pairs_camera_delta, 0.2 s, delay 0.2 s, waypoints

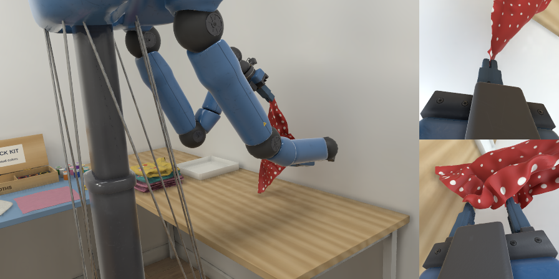R 313 61 1488, -32 14 94, 2 -99 16, 58. L 234 -162 1508, 69 63 37, -61 22 76, 2. Base. Camera 1368, -7 -98 -20

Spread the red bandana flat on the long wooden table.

R: position x=-3 y=-1 z=+4 rotation rx=-0.1 ry=+0.2 rz=+0.0 grip=-1 | L: position x=-1 y=-1 z=+0 grip=+1 | base forward=+0 left=+0 turn_left=+0.0
